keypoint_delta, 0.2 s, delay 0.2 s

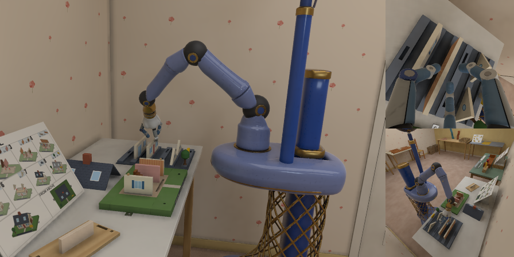R -179 424 1532, 7 84 54, 99 0 -12, 42, tips 0 -29 147, 25 14 147, -25 15 146. Base. Camera 522, 1 24 97, 100 -5 0

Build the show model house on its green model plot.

R500519500513499499493499501t500505500i495498500m504498500 B500500500
